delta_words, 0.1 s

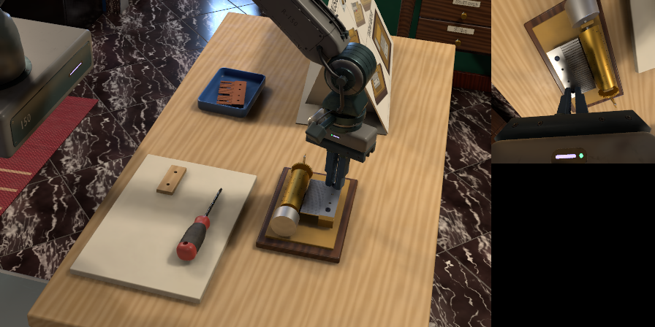R 191 837 1126, 0 100 0, -84 0 55, 7. Base. Camera 898, 2 58 81, 100 -4 0

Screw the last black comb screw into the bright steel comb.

R down 1 cw 30 close 2 B500500500
